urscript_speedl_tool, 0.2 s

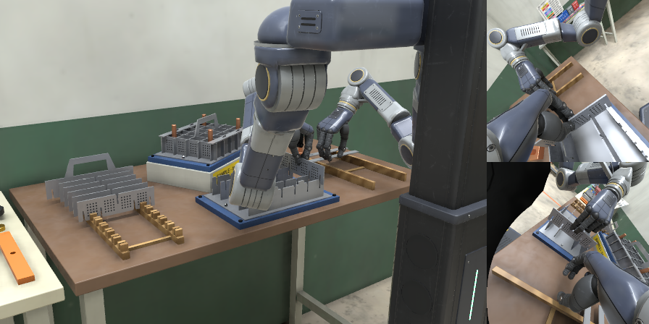R 269 429 1450, 0 100 0, -83 0 -56, 32, tips 15 23 125, 23 70 125, 6 70 125, -10 40 67, -22 39 60. L 156 405 1321, 5 100 0, -84 4 -54, 0, tips 15 -40 124, 23 -52 126, 6 -51 124, -10 -40 61, -19 -34 62. Base. Camera 505, 0 30 95, 100 0 0

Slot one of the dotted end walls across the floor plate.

speedl(in_tool([0.000, 0.000, 0.000, 0.00, 0.00, 0.00]), a=5) # right
rq_move(169) # right
set_thumb([0.000, 0.000, 0.000]) # right
set_index([0.000, 0.000, 0.000]) # right
set_middle([0.000, 0.000, 0.000]) # right
set_ring([0.000, 0.000, 0.000]) # right
set_little([0.000, 0.000, 0.000]) # right
speedl(in_tool([-0.006, 0.001, 0.020, 0.00, 0.00, 0.00]), a=5) # left
rq_move(255) # left
set_thumb([0.000, 0.000, 0.000]) # left
set_index([0.000, 0.000, 0.000]) # left
set_middle([0.000, 0.000, 0.000]) # left
set_ring([0.000, 0.000, 0.000]) # left
set_little([0.000, 0.000, 0.000]) # left
set_base([0.000, 0.000, 0.00])
